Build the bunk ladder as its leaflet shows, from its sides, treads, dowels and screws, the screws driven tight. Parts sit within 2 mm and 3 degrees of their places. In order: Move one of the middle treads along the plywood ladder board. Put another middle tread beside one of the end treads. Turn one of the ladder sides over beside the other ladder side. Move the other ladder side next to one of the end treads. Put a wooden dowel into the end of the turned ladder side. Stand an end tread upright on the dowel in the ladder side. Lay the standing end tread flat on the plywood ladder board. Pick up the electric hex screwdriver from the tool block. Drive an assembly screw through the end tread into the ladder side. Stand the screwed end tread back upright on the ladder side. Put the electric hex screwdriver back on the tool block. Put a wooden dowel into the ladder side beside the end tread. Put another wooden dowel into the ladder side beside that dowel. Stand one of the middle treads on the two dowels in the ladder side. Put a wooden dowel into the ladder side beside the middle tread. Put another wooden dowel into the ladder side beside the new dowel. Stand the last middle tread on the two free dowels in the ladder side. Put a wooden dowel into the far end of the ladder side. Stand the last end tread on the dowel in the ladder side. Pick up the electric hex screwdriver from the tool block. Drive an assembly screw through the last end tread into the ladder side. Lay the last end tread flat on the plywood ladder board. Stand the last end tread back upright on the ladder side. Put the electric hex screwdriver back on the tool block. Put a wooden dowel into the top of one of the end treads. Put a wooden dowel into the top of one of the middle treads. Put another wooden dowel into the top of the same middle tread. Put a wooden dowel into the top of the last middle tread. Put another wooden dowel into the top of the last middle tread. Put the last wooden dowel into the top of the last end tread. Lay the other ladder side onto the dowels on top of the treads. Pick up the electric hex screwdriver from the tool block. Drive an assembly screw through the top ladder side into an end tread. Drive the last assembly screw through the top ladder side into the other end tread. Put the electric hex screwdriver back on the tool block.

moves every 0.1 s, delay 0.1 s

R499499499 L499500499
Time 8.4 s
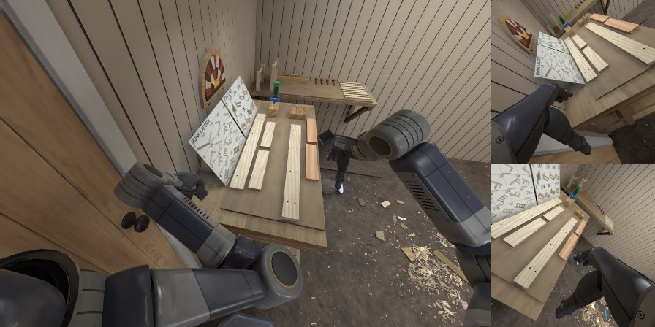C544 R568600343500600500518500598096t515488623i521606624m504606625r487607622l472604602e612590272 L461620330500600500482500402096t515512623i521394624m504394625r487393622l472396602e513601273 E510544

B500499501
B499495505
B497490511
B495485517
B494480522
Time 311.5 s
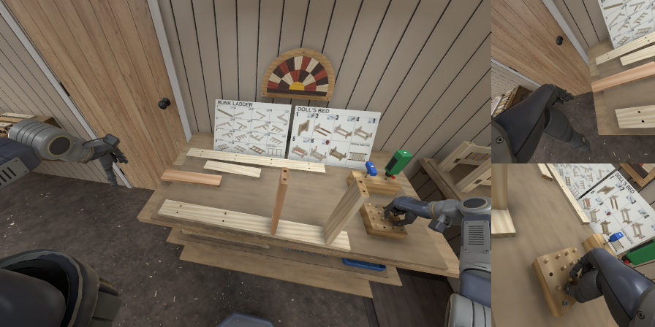C544 R641659336499600500458500591008t515530624i515563626m506544574r490540566l479539560e608613254 L397609351500600500521500402092t515508624i521403627m504398625r488398622l472399604e377554250 E510544

Rt500503501i501495500
Rt500504500
hold
Rt500506500i501494500
Ri500494500
Ri501493499
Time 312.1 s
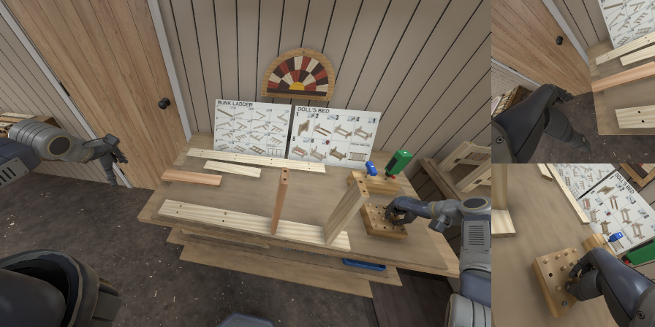C544 R641659336499600500458499591001t515535625i516558626m506544574r490540566l479539560e608613254 L397609351500600500521500402092t515508624i521403627m504398625r488398622l472399604e378554250 E510544

Rt500502499i501495498
Rt500506498i501493497m500500498r500501498l500500499
Rt501508497i501492497m501500497r500500497l501500497
hold
Ri501493498m500500497r500500497
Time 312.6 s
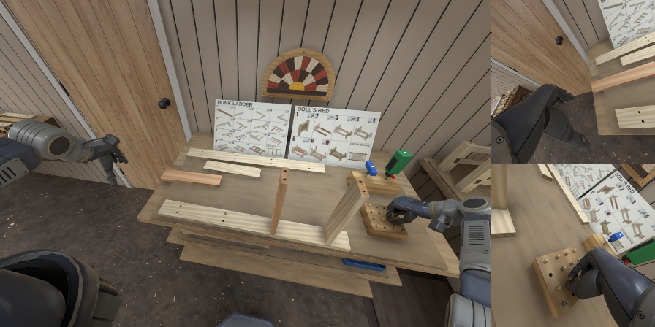C544 R641659336499600500458500591000t515537624i516555625m506544572r490540564l479539558e608613254 L397609351500600500521500402092t515508624i521403627m504398625r488398622l472399604e378554250 E510544

Rm500500497r500500497l500500498
hold
Rm500500497r500500497l500500498
R500500499m500500497r500500497l501501498
R500496499
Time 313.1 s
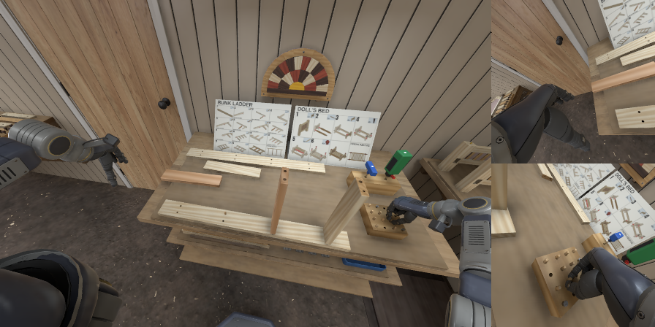C544 R641659336499600500458500591000t515537624i516555626m506544568r490540560l479539555e608613254 L397609351500600500521500402092t515508624i521403627m504398625r488398622l472399604e378554250 E510544

R500492499m500500497r500501498l500501498
R500485499
R500480499
R500476499r499501499l500501499
R499473500
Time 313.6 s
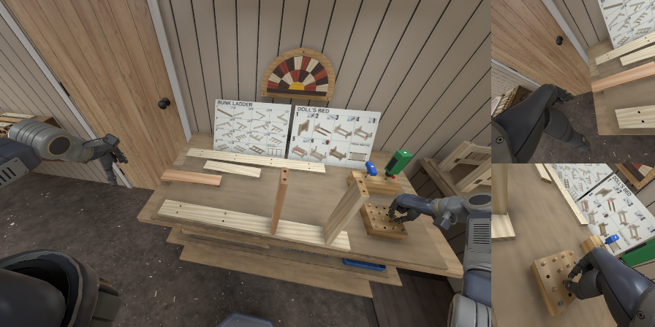C544 R641653335500600500458500591000t515537624i516555626m506544565r490541558l479540553e609612253 L397609351500600500521500402092t515508624i521403627m504398625r488398622l472399604e377554250 E510544

R497467501501501503500
R496461502501501506500
R494455503502501509500e511483506
R491450505503502511500
R489449504503502512500
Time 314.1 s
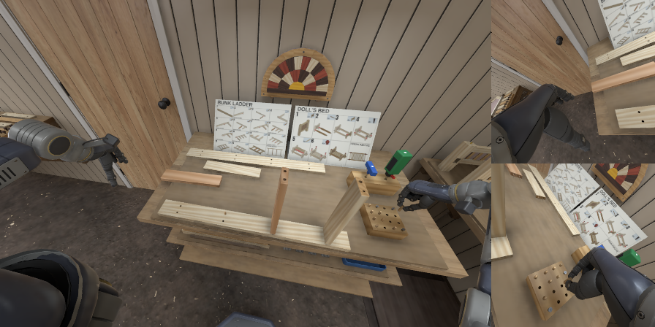C544 R638632337490599503460493591000t515537624i516555626m506544565r490541557l478541552e613605256 L397609351500600500521500402092t515508624i521403627m504398625r488398622l472399604e377554250 E510544

R486449504503503513500
R482451502503504514500
R478453500503505514500
R473456497503506514500
R469459495503507515500e497507498
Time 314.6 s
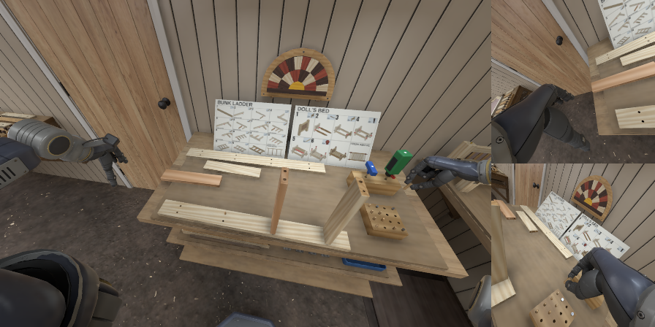C544 R628605339466594510470479593000t515537624i516555626m506544565r490541557l478541552e614602259 L396609351500600500521500402092t515508624i521403627m504398625r488398622l472399604e377554250 E510544

R464464493502507514500e494511496
R461468492502507513500e491515497
R457472491502506512500
R454476490502505511500
R452480490502505509500
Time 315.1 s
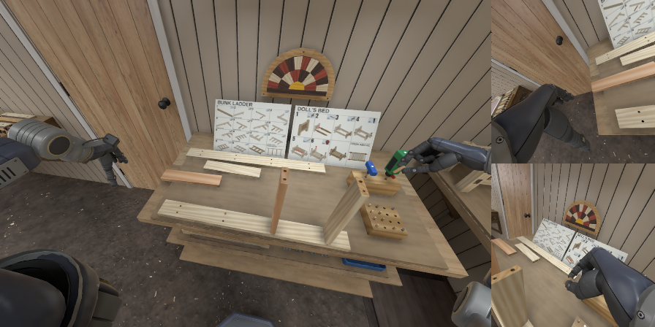C544 R606587336447583519488470595000t515537624i516555626m506544565r490541557l478541552e609610257 L397609351500600500521500402092t515508624i521403627m504398625r488398622l472399604e377554250 E510544

R451484490501504507500
R450486490501502506500
R449488490501500504500
R448490491501499502500e490507503
R447492492501498501500
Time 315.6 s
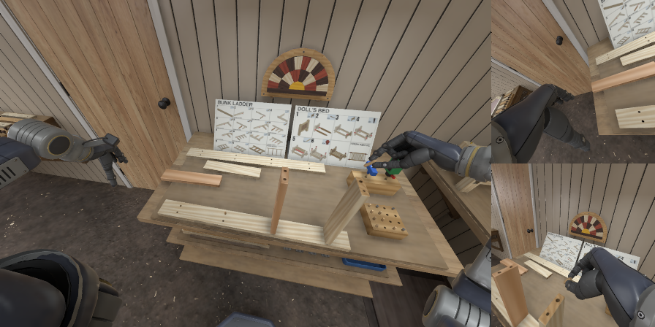C544 R578579331440576524496467594000t515537624i516555626m506544565r490541557l478541552e602617258 L397609351500600500521500402092t515508624i521403627m504398625r488398622l472399604e378554250 E510544

R447493494501497500500
R447495495501496498500
R446497496501495496500
R446500497501494495500
R446503499501493493500
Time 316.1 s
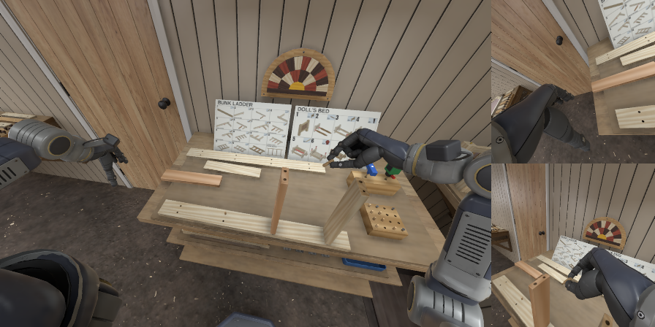C544 R549577329442579521488466593000t515537624i516555626m506544565r490541557l478541552e597616266 L397609351500600500521500402092t515508624i521403627m504398625r488398622l472399604e378554250 E510544

R447505501501493492500e492489524
R448510502500493491500e491488524
R449514503500493490500e487489524
R452519504500493490500e483491522
R455524505499494490500e482493520
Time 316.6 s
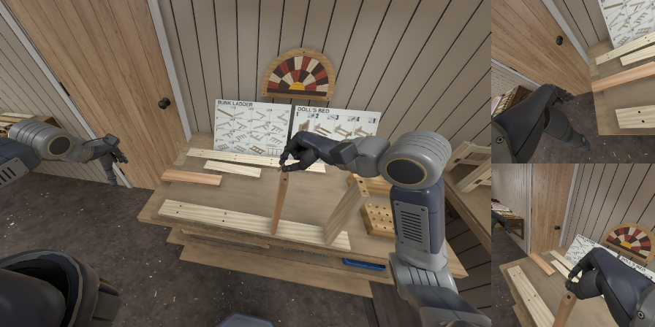C544 R520583330454587514470469590000t515537624i516555626m506544565r490541557l478541552e590610279 L397609351500600500521500402092t515508624i521403627m504398625r488398622l472399604e378554250 E510544

R458530506499496489500
R461534507499497489500
R465537506498498490500
R470541506498500490500
R473544506498501491500
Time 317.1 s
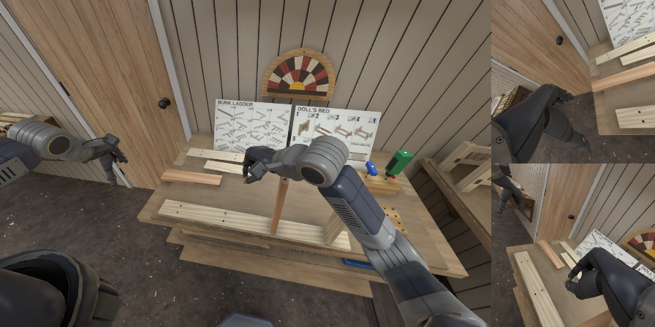C544 R499601334472596508459480589000t515537624i516555626m506544565r490541557l478541552e580609286 L397609351500600500521500402092t515508624i521403627m504398625r488398622l472399604e378554250 E510544

R475546505498502491500e483504503
R478547505498504492500
R481548505497505493500
R483549504497506493500
R485550504498506493500
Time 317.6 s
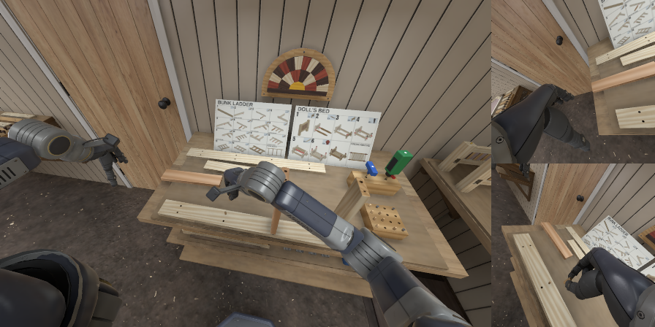C544 R486630337489599504464493593000t515537624i516555626m506544565r490541557l478541552e569613286 L397609351500600500521500402092t515508624i521403627m504398625r488398622l472399604e378554250 E510544

R486551504498507494500e483506498
R487550504498507495500
R489545503498506495500
R492538501499505496500
R496525500500503498500
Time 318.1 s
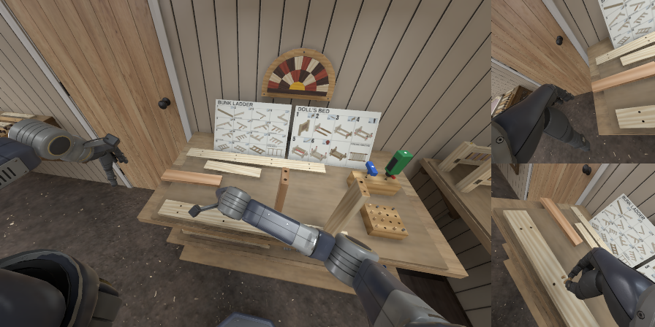C544 R480654340499600500473500596000t515537624i516555626m506544565r490541557l478541552e560617285 L397609351500600500521500402092t515508624i521403627m504398625r488398622l472399604e378554250 E510544

R499513500
hold
R501500499
hold
hold
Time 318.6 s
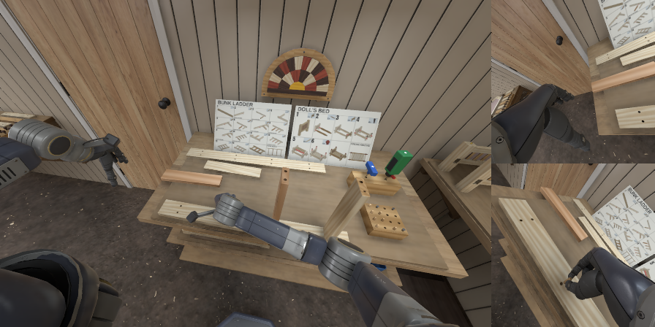C544 R479659340500600500475500597000t515537624i516555626m506544565r490541557l478541552e559618284 L397609351500600500521500402092t515508624i521403627m504398625r488398622l472399604e378554250 E510544

hold
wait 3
R502502496504500503500
R503504494507500505500
R502504495505500504500
R501504497
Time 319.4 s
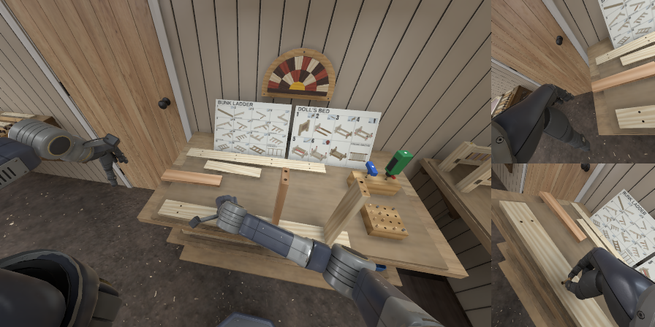C544 R480661339495600507475492597000t515537624i516555626m506544565r490541557l478541552e562621280 L397609351500600500521500402092t515508624i521403627m504398625r488398622l472399604e378554250 E510544

R500504499
R500504500e500498503
hold
R501500499
hold
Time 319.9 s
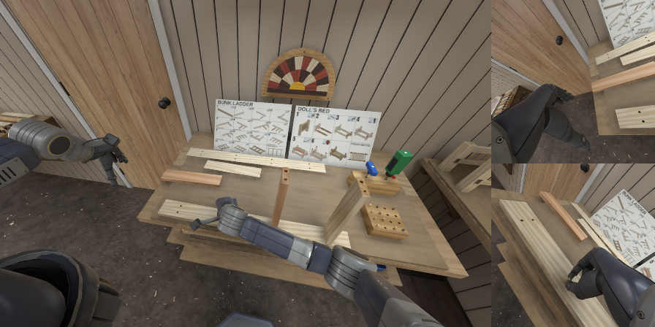C544 R480662339495600507475492597000t515537624i516555626m506544565r490541557l478541552e562621280 L397609351500600500521499402092t515508624i521403627m504398625r488398622l472399604e378554250 E510544

hold
Rt501506498i501495498r500501500
Rt500502500i500498500
Rt500499500i500501500r500499500
Rt500498500i500502500r500499500
Rt500497500i500503500
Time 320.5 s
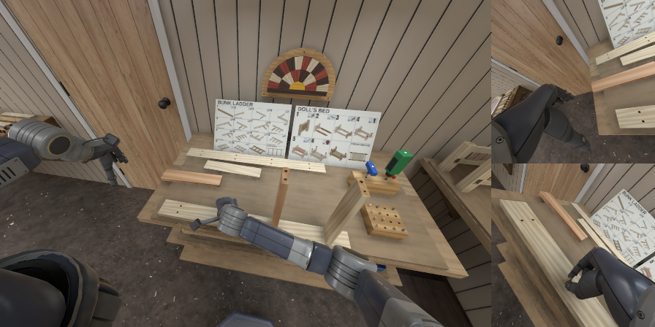C544 R480662339495600507475492597001t515535624i516557626m506544565r490541557l478541552e562621280 L397609351500600500521500402092t515508624i521403627m504398625r488398622l472399604e378554250 E510544

Rt500496500i499504500
Rt500495500i499507500m500499504r500500502l500500502
Rt500497500i499505500m500499505r500501504l500500503
Rm500500504r500499506l500499504
Rm500500502r500499503l501498505
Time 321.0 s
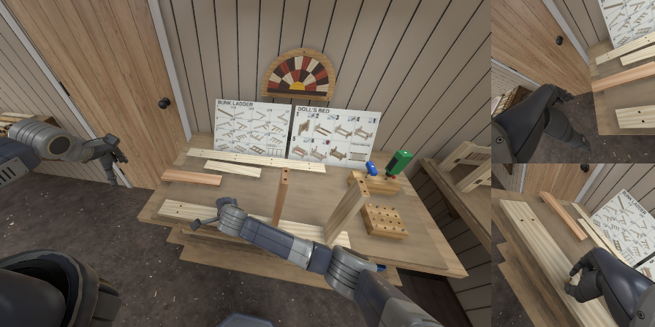C544 R480662339495600507475492597008t515530624i515563626m507543569r490541562l478541555e562621280 L397609351500600500521500402092t515508624i521403627m504398625r488398622l472399604e378554250 E510544

Rm500500502r500500502
Rm500500502r500500502l501499503
Rm500500502
Rm500500502r500500502
Rm500500502r500500502
R501496499m500500502
R501493499m500500502
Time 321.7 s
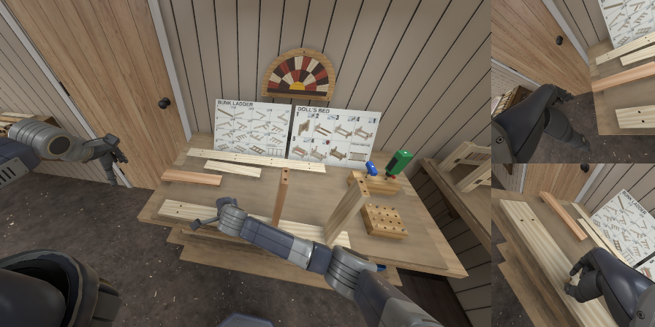C544 R480662339495600507475492597008t515530624i515563626m507543573r490540566l479539559e562621280 L397609351500600500521500402092t515508624i521403627m504398625r488398622l472399604e378554250 E510544

R501491500497500497500
R500492500493500495500
R498495503
R498498506
R498499507
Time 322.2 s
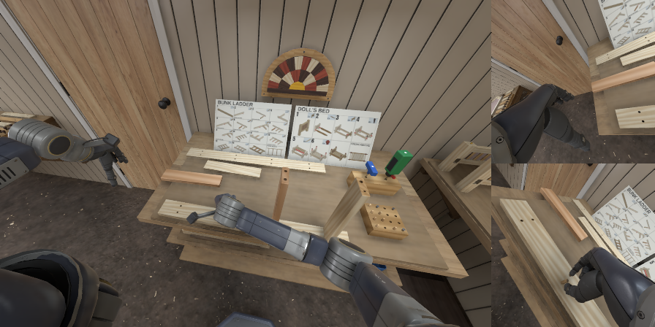C544 R479659340500600500475499597008t515530624i515563626m507543574r490540566l479539559e559617284 L397609351500600500521500402092t515508624i521403627m504398625r488398622l472399604e378554250 E510544

R498499507
R499503504500500500500
R500507501
R501510499
R502512499
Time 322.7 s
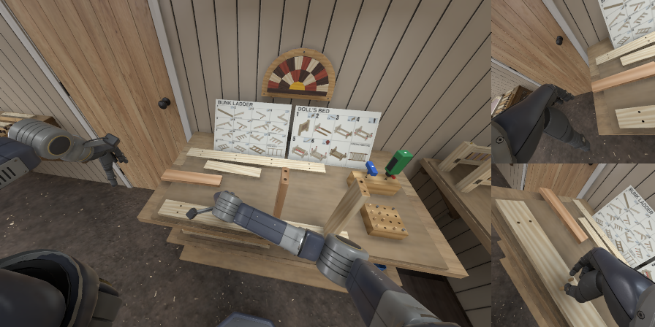C544 R478660343500600500475500597009t515530624i515563626m507543574r490540566l479539559e558616285 L397609351500600500521500402092t515508624i521403627m504398625r488398622l472399604e378554250 E510544

R502514499
R502516499
R502515499
R502513499500501499500
Rt502501500
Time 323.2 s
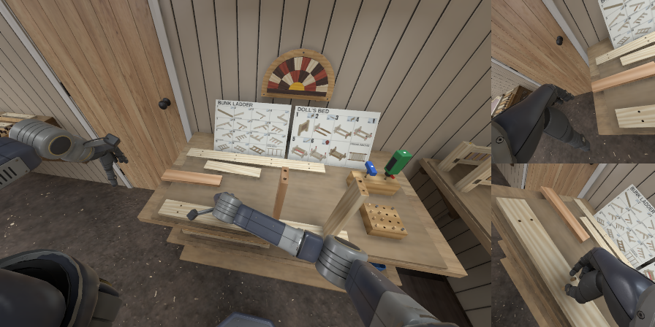C544 R477662344499600500474500597008t513530624i515563626m507543574r490540566l479539559e557617286 L397609352500600500521500402092t515508624i521403627m504398625r488398622l472399604e378554251 E510544

Rt503501501
hold
Rt504502501
R503512499 L501500501t500497500i500497499m500505501r500504500l500503502
R503509499t505502501 L503505505500501500500t500496500i500503499r500505500l500504502
R502503499 L506511511500502500500t500496500m500505500
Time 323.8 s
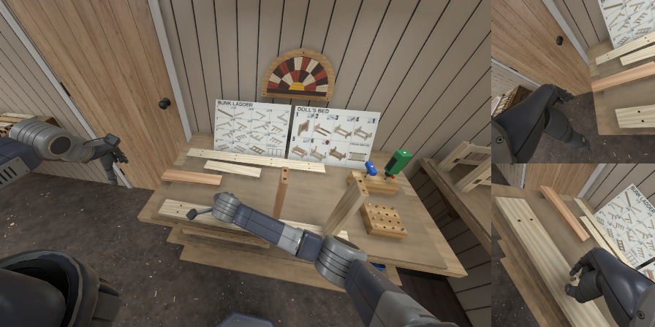C544 R478662344500600500475500597008t514530624i515563626m507543574r490540566l479539559e557617286 L397610352500600500520500402087t515505625i521403627m504402626r488401622l472401605e378555252 E510544

R501492499 L510519519500504500500t500496500m500504500r500504500l500502501
R499480498e501493506 L514526526500506500500r500503500l500502501
R497465495502499500500t500500499e500488510 L516531528500507500500t500489501i500502500m500503500
R496457492t498499499e497486511 L517532529501508501500t500499500i500500499m500501500
R496452493502499499500t497499499e494483513 L517532529501508501500t500489501i500505501m500503500
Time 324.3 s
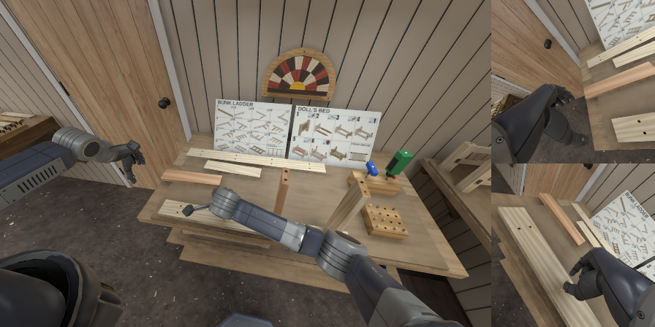C545 R477649341501600501474499597007t517531625i515563626m507543574r490540566l479539559e557613288 L404625365500600499509499400075t515496625i521407626m504406626r488405622l472404607e379564266 E510544

R495449494502498499500t498499500e492480515 L517533530501507500500t500504499i500499500m500499500
R494449497502497499500e491478516 L517534531501507500500m500499500
R494449500501496499500e490476516 L517533532501507500500i500497499
R496450502501496499500e490474515 L516533531500507500500
R497450502501495500500e492474514 L516533530500507500500
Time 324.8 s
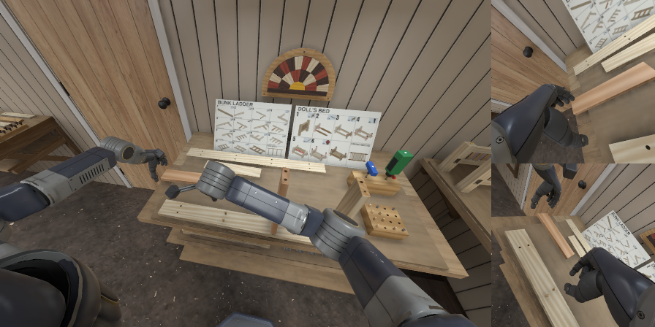C545 R474622341502600505469496595008t515530624i515563626m507543574r490540566l479539559e553601296 L413643383500600499495499400079t515500624i521406625m504406626r488405622l472404607e387576284 E510544

R499450503501494500500e494473513 L517533530501507500500
R501450503500493500500 L517532530501507501500
R503450503500492500500 L515528527501507501500
R505451503500491501500 L512522522501505500500
R507450502499491501500 L507513513501503500500
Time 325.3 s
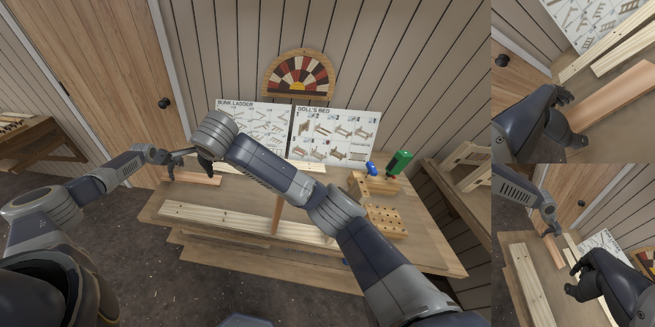C545 R474595343501600505456496590008t515530624i515563626m507543574r490540566l479539559e550586302 L420660398500600499483499401079t515500624i521406625m504406626r488405622l472404607e401588299 E510544

R508450501499491500500e500468508 L504505505
R508452501498491500500
R507456503497493500500 L501499498501500500500
R505468503497495500500
R503481502
